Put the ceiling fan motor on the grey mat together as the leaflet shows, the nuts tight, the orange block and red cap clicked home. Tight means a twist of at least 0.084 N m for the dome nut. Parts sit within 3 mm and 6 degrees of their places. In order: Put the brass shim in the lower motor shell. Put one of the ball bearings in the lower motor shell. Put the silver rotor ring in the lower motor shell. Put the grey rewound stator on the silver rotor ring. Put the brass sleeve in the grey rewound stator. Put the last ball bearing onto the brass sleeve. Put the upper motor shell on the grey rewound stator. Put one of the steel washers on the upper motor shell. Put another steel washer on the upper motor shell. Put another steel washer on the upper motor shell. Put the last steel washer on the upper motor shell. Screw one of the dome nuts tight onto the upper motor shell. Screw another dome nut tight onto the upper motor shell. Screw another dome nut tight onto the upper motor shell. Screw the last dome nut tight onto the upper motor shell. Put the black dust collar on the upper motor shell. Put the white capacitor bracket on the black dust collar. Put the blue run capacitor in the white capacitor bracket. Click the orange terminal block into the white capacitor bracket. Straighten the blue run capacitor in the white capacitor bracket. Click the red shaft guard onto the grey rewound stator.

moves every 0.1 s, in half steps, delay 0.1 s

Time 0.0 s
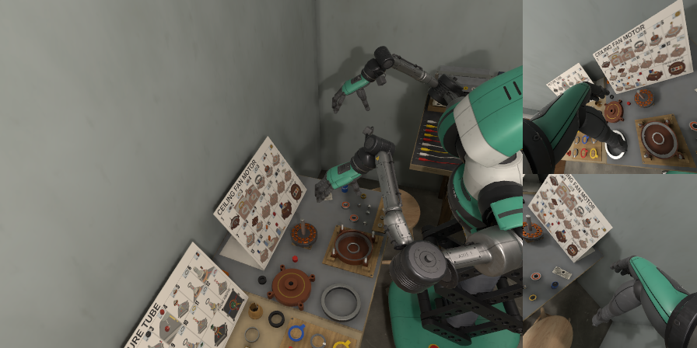C544 R558723553499600500401499510096t515488623i521606624m504606625r487607622l472604602e648725569 L531725451499600500599501490096t515512623i521394624m504394625r487393622l472396602e562695365

hold
B500503495
B501511481
B502521463
B504529448
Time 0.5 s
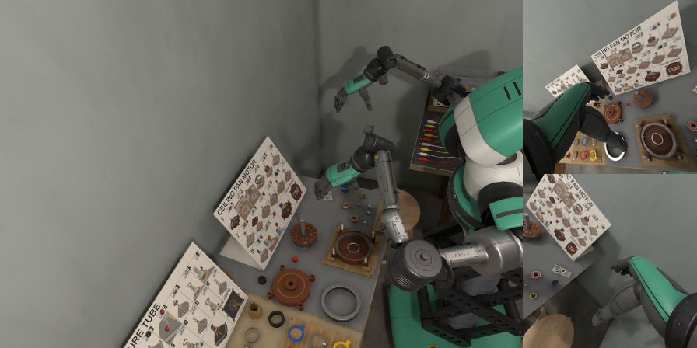C544 R564723555499600500401499516096t515488623i521606624m504606625r487607622l472604602e654725564 L531725454499600500599501484096t515512623i521394624m504394625r487393622l472396602e557695365

B505535439
B505537436
B504534440
B504527450
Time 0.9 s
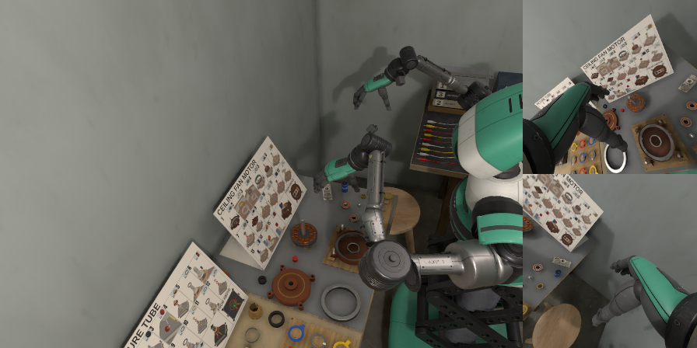C544 R579722553499600500405499532096t515488623i521606624m504606625r487607622l472604602e668725551 L531725458499600500595501468096t515512623i521394624m504394625r487393622l472396602e544695367

B503519464
B501509482
R501502504
hold
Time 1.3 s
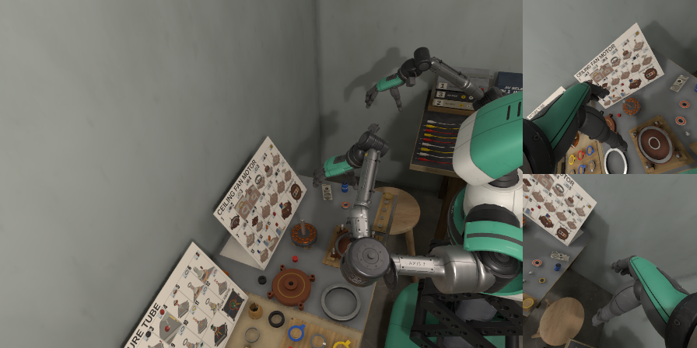C544 R588722551499600500408499540096t515488623i521606624m504606625r487607622l472604602e679725539 L531725461500600500592500460096t515512623i521394624m504394625r487393622l472396602e535695371

hold
hold
hold
hold
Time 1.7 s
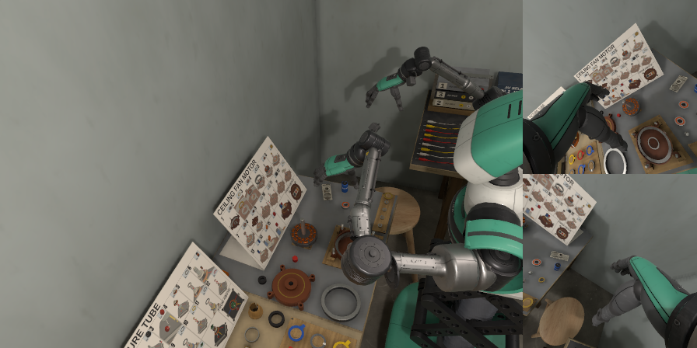C544 R588723552499600500408499540096t515488623i521606624m504606625r487607622l472604602e679725539 L532725462499600500592501460096t515512623i521394624m504394625r487393622l472396602e535695371

Ri498500500m500487500r500495501
Ri496500500m500461491r500472499l501485506
Ri495500500m501444468r501440477l505454502
Rm502455454r502443452l507438477
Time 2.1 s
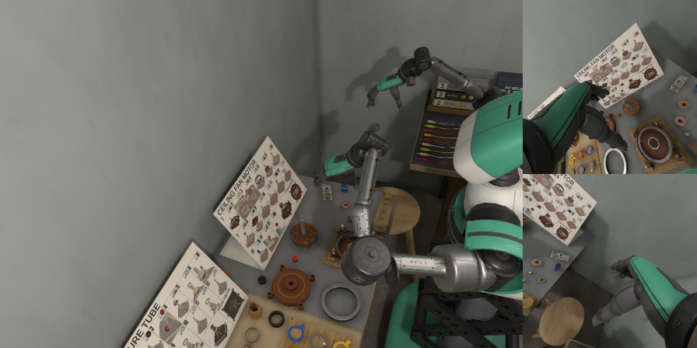C544 R588723552499600500408499540088t515488623i518605624m504577621r487586622l473594607e678725539 L532725462499600500592501460096t515512623i521394624m504394625r487393622l472396602e535695371

Ri498500500m502479461r505469448l506455454
Rm501495480r502494470l504484459
Rr500499493l500499479
Rr500500498l501500497
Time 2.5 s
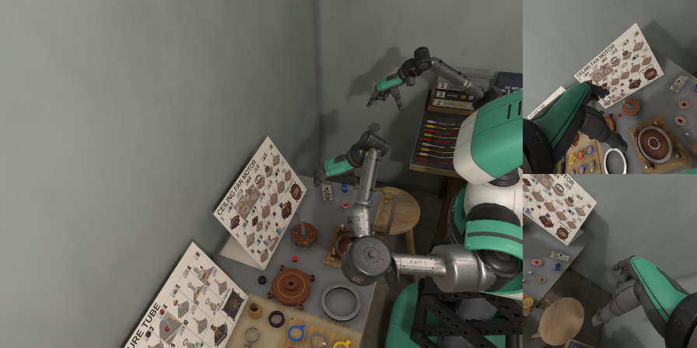C544 R588723552499600500408499540072t515488623i515605624m506544575r490540568l478539564e678725539 L532725462499600500592501460096t515512623i521394624m504394625r487393622l472396602e535695371

Rr500500497l501500498 L498502491500502500500
L493512469502506499500
Rr500500499 L489524445503512497500
Rl500500499 L486534422505518496500
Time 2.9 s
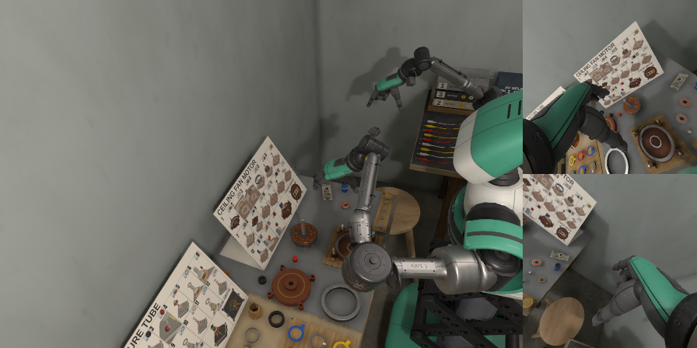C544 R588723552499600500408499540072t515488623i515606624m506544575r490540566l479539560e678725539 L531727458500600501590500457096t515512623i521394624m504394625r487393622l472396602e535697367

L482538407505520496500
L479540404505520496500
L480540405505520496500e552532373
L482540407505522496500e566524381
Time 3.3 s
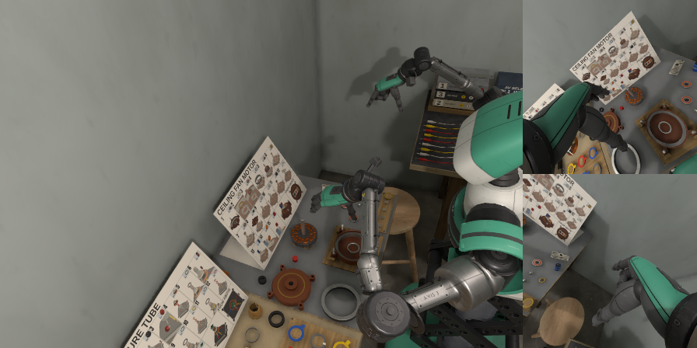C544 R588723552499600500408499540072t515488623i515606624m506544575r490540566l479539560e678725539 L527735439502600504583500444096t515512623i521394624m504394625r487393622l472396602e539705343

L482540407505522496500e578516389
L480542405503520495500e583514402
L479540404503520495500
L480540405503520495500
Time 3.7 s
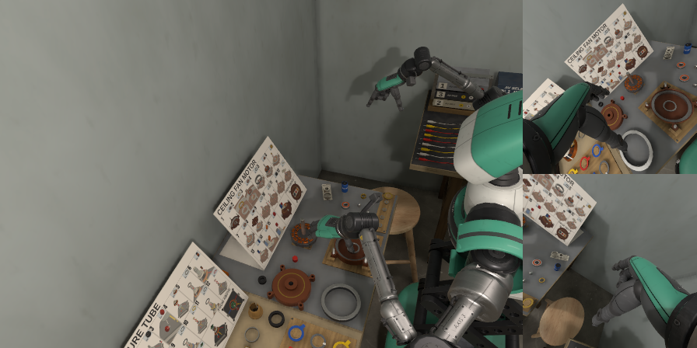C544 R588722552499600500408499540072t515488623i515606624m506544575r490540566l479539560e679725539 L523744419506600507573500432096t515512623i521394624m504394625r487393622l472396602e555709319

L480540405503520495500
L480542405503522495500
L480540408503522495500
L481538413503520495500
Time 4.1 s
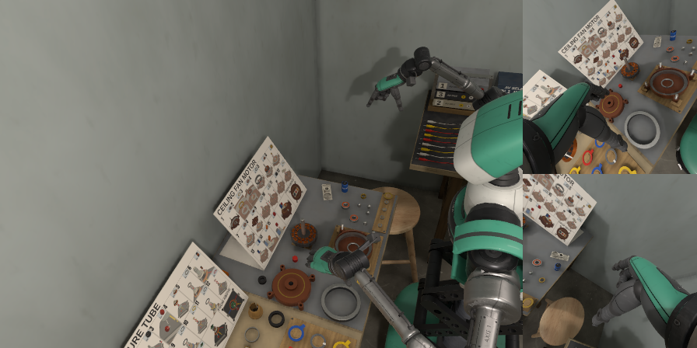C544 R588723552499600500408499540072t515488623i515606624m506544575r490540566l479539560e679725539 L520753399511599509562500421096t515512623i521394624m504394625r487393622l472396602e573709306

L484532426502516496500
L489524445502512499500
L494514467500508500500
L497506487
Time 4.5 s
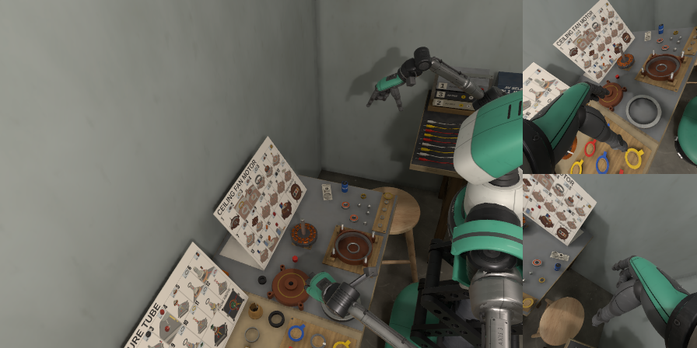C544 R588723552499600500408499540072t515488623i515606624m506544575r490540566l479539560e679725539 L517759385514599510553501415096t515512623i521394624m504394625r487393622l472396602e582708302

hold
L500500500
hold
R500500500
L500500500
R500502500e505496496 Le497496500
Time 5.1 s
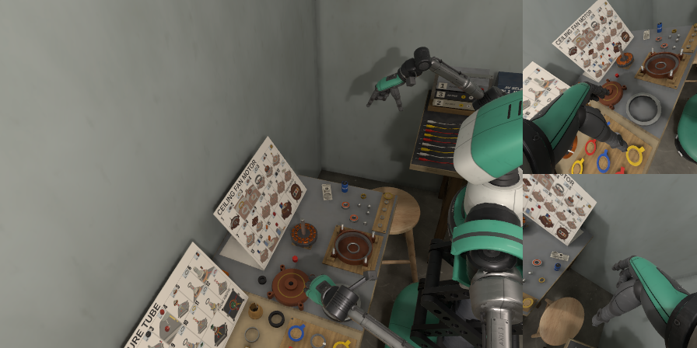C544 R588723552499600500408499540072t515488623i515606624m506544575r490540566l479539560e678725539 L517760384514599509552500415096t515512623i521394624m504394625r487393622l472396602e583708302

Re508490494 L500502500e497486500
Re511486491 L500500500500500500500e496476501
Re512486490 Le496474501
R502502499e514482489 Le496468501
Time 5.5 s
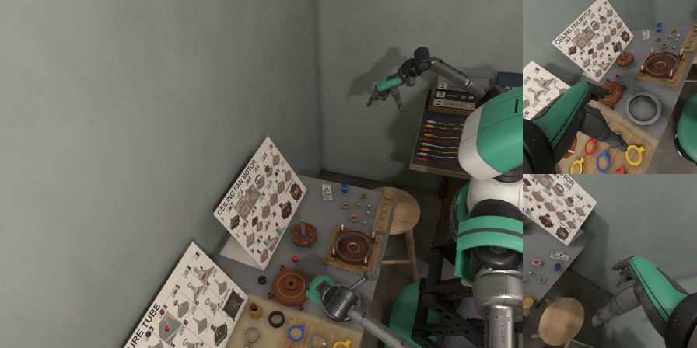C544 R588723552499600500408499540072t515488623i515606624m506544575r490540566l479539560e680723538 L517760384515599509552500415096t515512623i521394624m504394625r487393622l472396602e582706302

Re514480489 Le494464502
Re516476487 Le494464502
Re516474487 L502502499e494462502
Re516474487 L502500499e493460503
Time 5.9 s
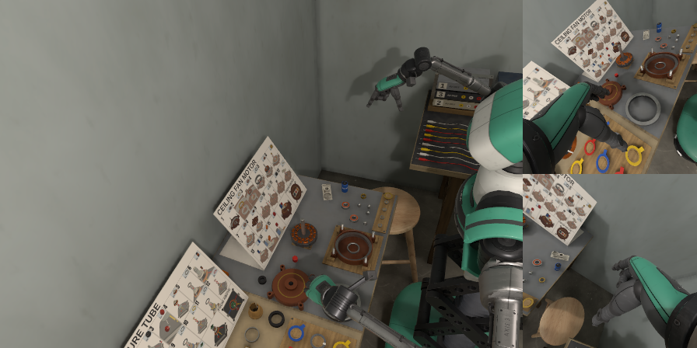C544 R588723552499600500408499540072t515488623i515606624m506544575r490540566l479539560e683718536 L516760384515598509552500415096t515512623i521394624m504394625r487393622l472396602e581698303

R502502499e516474487 Le491462505
Re516474487 L500500500500500500500e491464505
Re513474487 Le491466505
R500500500e511476488 Le493470503
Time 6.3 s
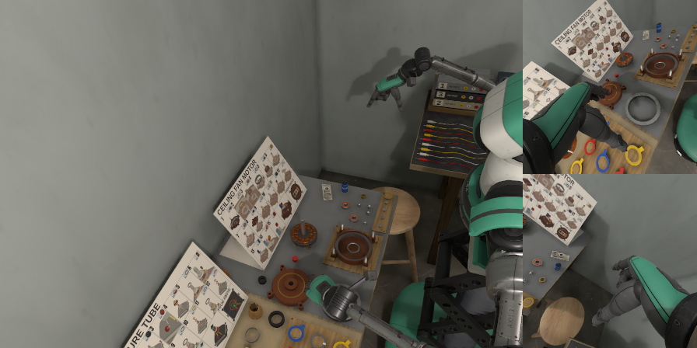C544 R588723552499600500408499540072t515488623i515606624m506544575r490540566l479539560e686712533 L517760384515598509552500415096t515512623i521394624m504394625r487393622l472396602e579690303

Re510478490 Le494474505
Re508482491 L502500499e495478504
R501498502e505486493 Le497482503
Re505490496 L501498502
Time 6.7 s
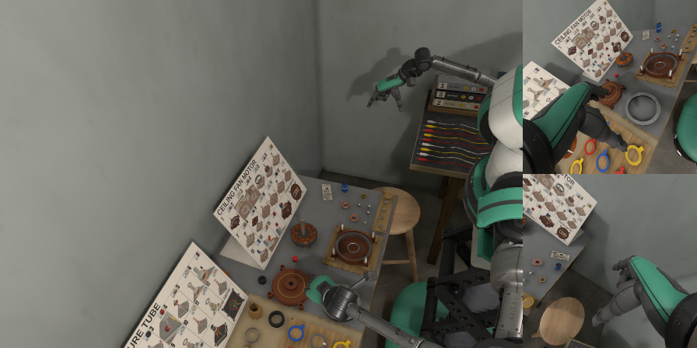C544 R588723552499600500408499540072t515488623i515606624m506544575r490540566l479539560e688707531 L517760384515598509552500415096t515512623i521394624m504394625r487393622l472396602e578684304

R502498499
hold
R500498500
hold
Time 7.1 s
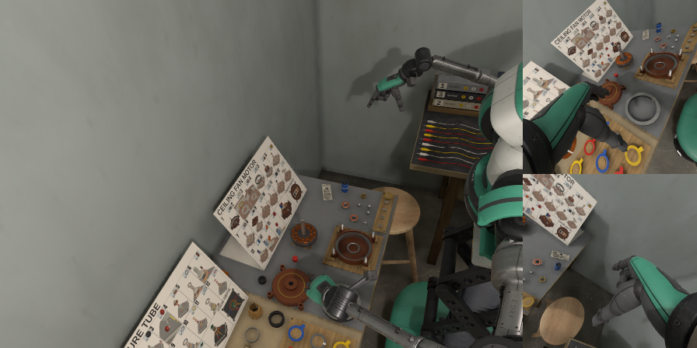C544 R588723552499600500408499540072t515488623i515606624m506544575r490540566l479539560e689706531 L517760384515598509552500415096t515512623i521394624m504394625r487393622l472396602e577683305

hold
R500520487500492500500t500502500i500499500
R503544475500486500500t500507502i500493502
R504562466500480500500t500512501i500488501
R504566463500478500500t500513500i500485497
